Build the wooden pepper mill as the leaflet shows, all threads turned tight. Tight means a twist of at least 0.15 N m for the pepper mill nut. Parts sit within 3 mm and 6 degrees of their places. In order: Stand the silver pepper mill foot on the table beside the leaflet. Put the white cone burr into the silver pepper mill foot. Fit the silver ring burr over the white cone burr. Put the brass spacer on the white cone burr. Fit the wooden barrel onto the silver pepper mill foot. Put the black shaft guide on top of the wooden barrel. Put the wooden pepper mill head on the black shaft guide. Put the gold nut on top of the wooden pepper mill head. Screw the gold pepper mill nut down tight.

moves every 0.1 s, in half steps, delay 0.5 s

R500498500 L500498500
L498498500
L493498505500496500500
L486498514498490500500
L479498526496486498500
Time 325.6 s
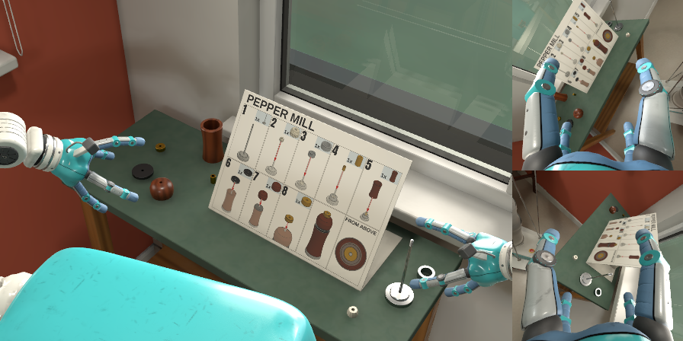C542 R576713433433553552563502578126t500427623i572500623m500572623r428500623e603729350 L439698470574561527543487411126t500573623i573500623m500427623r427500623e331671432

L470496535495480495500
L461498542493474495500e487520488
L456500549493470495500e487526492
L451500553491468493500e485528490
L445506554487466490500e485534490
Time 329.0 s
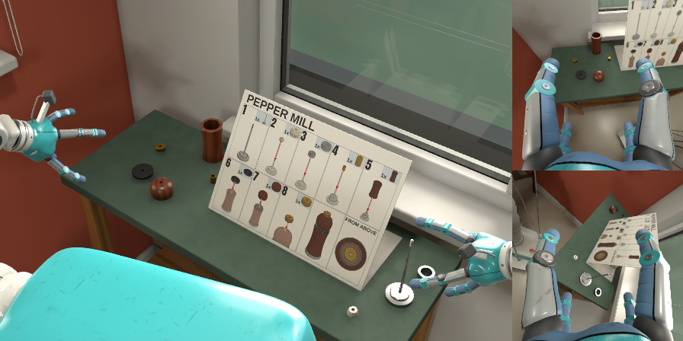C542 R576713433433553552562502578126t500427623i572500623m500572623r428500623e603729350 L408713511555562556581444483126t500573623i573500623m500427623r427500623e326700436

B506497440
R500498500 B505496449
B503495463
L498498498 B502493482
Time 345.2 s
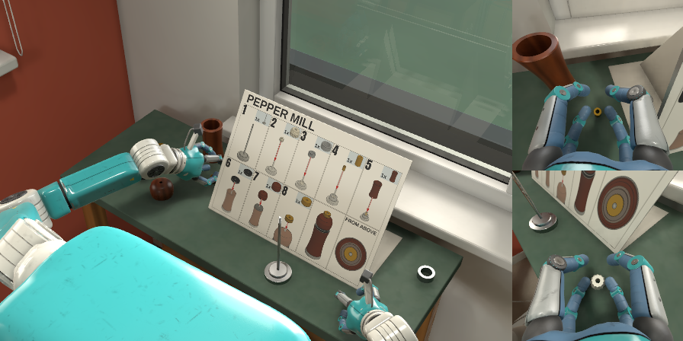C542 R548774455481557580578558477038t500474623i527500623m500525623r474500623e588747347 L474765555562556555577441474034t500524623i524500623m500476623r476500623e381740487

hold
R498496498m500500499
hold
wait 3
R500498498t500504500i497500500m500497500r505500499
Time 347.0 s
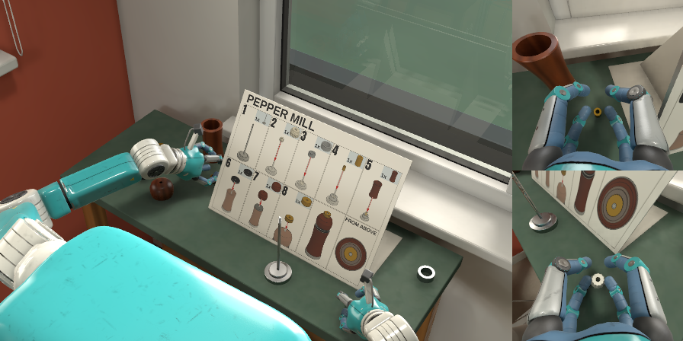C542 R548774455481557580578558477029t500480622i520500621m500523622r479500623e588747346 L474765555562556555577441474034t500524623i524500623m500476623r476500623e381740487

hold
hold
R496482502
R491466505500498500500
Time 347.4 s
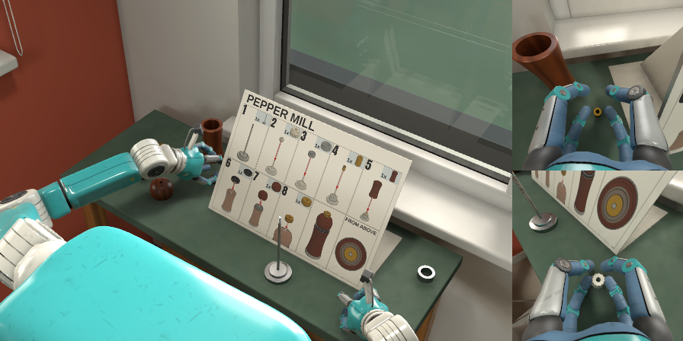C542 R548774455481557580578558477025t500484621i515500620m500522622r481500622e588747346 L474765555562556555577441474034t500524623i524500623m500476623r476500623e381740487

R480444514500496500500
R469428522500494500500
R460418529500492500500
R456412533500492500500
R458410533500492500500
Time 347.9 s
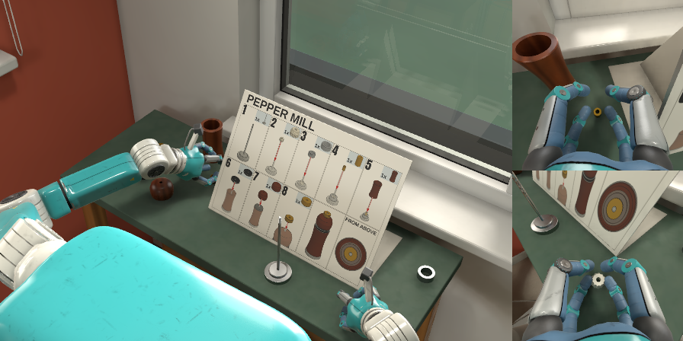C542 R547771456481557580578558477025t500484621i515500620m500522622r481500622e589746348 L474765555562556555577441474034t500524623i524500623m500476623r476500623e381740487

R458410533500490500500
R458410533500488500500
R456410533502488500500
R452414534502486500500
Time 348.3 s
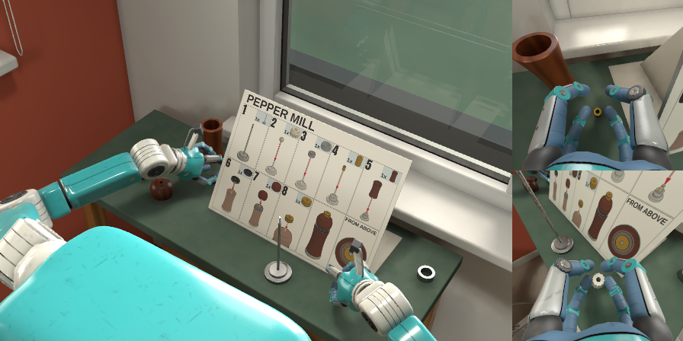C542 R540754462477557579579558481025t500484621i515500620m500522622r481500622e591741361 L474765555562556555577441474034t500524623i524500623m500476623r476500623e381740487

R445422540500484500500
R436442547500484500500
R431466550500486500500
R436490545500488500500
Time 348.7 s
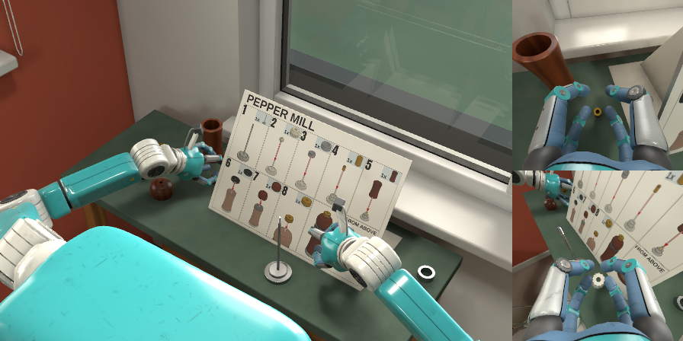C542 R530735470470557577580558488025t500484621i515500620m500522622r481500622e590732379 L474765555562556555577441474034t500524623i524500623m500476623r476500623e381740487

R448506534500492500500
R467516522502494500500
R482516512
hold
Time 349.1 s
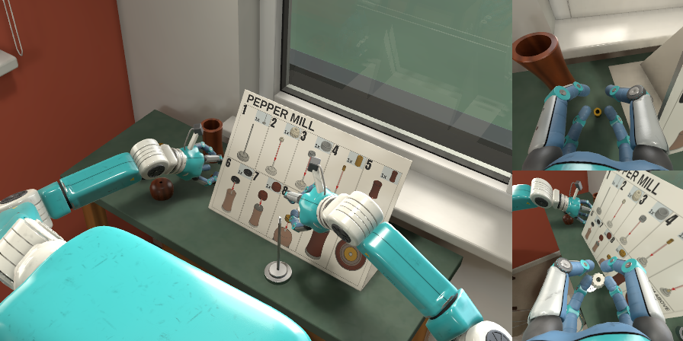C542 R517723480462557573581558497025t500484621i515500620m500522622r481500622e584723396 L474765555562556555577441474034t500524623i524500623m500476623r476500623e381740487

R498500500500500500500
hold
hold
hold
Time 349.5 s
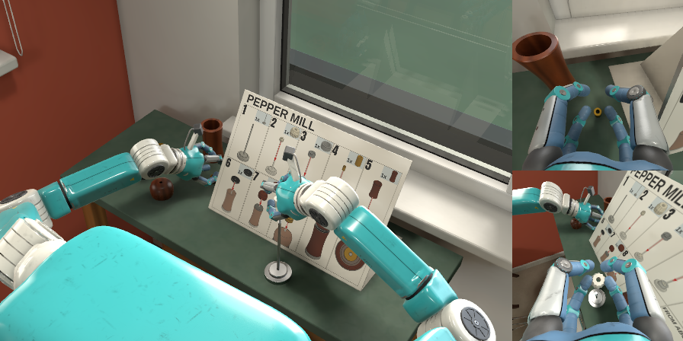C542 R509725485458557571581558501025t500484621i515500620m500522622r481500622e579724402 L474765555562556555577441474034t500524623i524500623m500476623r476500623e381740487

R501498494
R503500490
R505500491
R503500490
R503500490
R503500490
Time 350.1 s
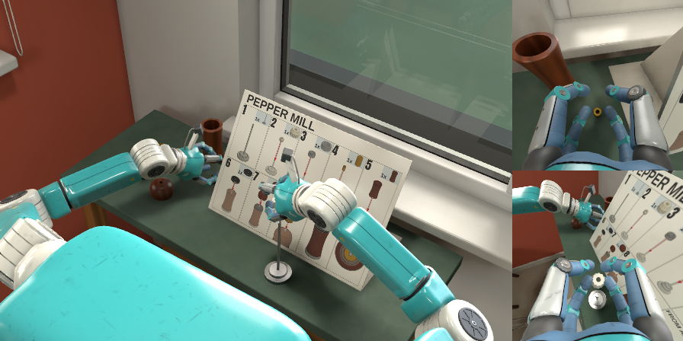C542 R508726485458557571581558501025t500484621i515500620m500522622r481500622e579724401 L474765555562556555577441474034t500524623i524500623m500476623r476500623e381740487

R503500490
R503500490
R503502490
R503506492
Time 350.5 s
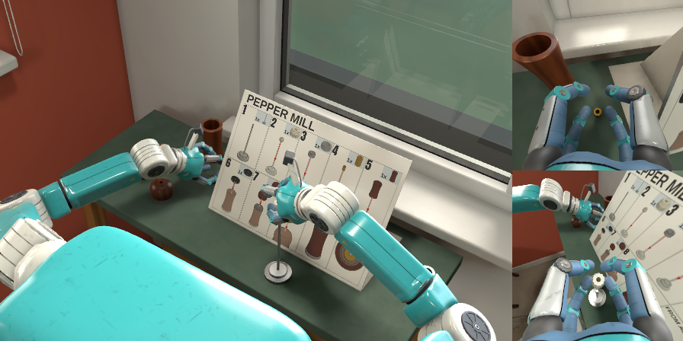C542 R509727484458557571581558501025t500484621i515500620m500522622r481500622e580725400 L474765555562556555577441474034t500524623i524500623m500476623r476500623e381740487

R501508494
R498506498
R498506498
R498508498
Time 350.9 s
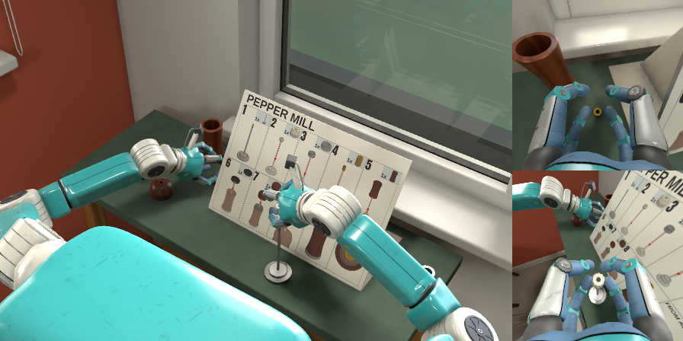C542 R510727482458557571581558501025t500484621i515500620m500522622r481500622e581726398 L474765555562556555577441474034t500524623i524500623m500476623r476500623e381740487

R500508498
R500508500
R498506500
R498506498
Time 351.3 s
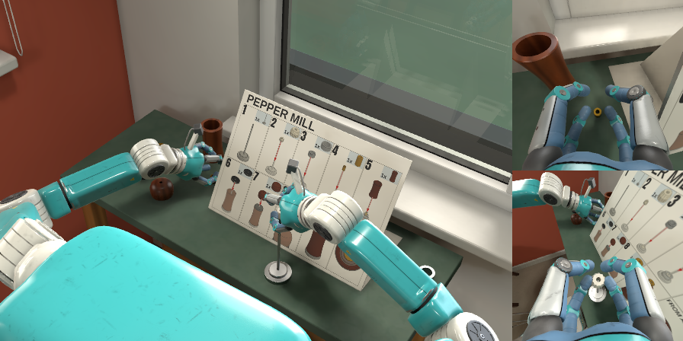C542 R511729481458557571581558501025t500484621i515500620m500522622r481500622e581727397 L474765555562556555577441474034t500524623i524500623m500476623r476500623e381740487

hold
hold
hold
R500510500
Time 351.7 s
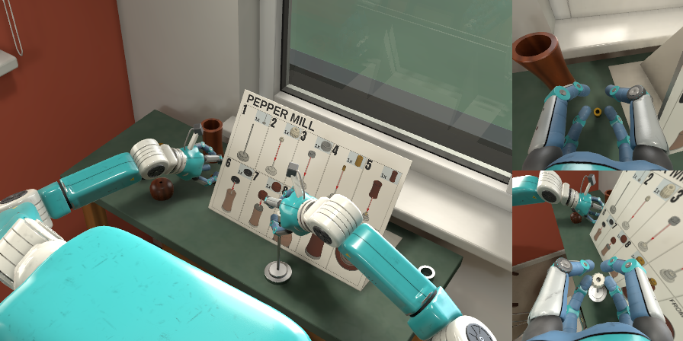C542 R511731481458557571581558501025t500484621i515500620m500522622r481500622e581728397 L474765555562556555577441474034t500524623i524500623m500476623r476500623e381740487

R500526500
R500544498
R500560498
R498570498
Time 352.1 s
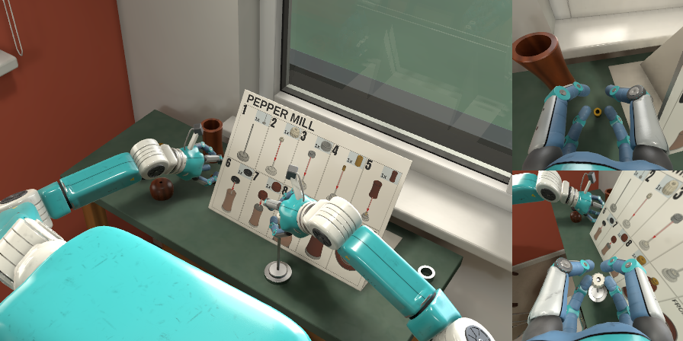C542 R511732481458557571581558501025t500484621i515500620m500522622r481500622e581729396 L474765555562556555577441474034t500524623i524500623m500476623r476500623e381740487

R500572498
R500572498
R500570498
R500562500
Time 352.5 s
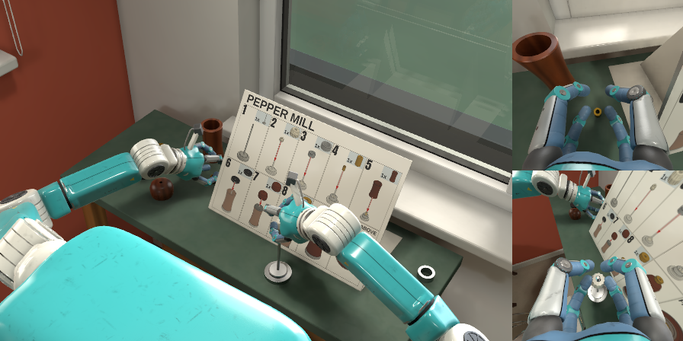C542 R511740481458557571581558501025t500484621i515500620m500522622r481500622e580734393 L474765555562556555577441474034t500524623i524500623m500476623r476500623e381740487

R500552500
R500538498
R500522498
R500510498
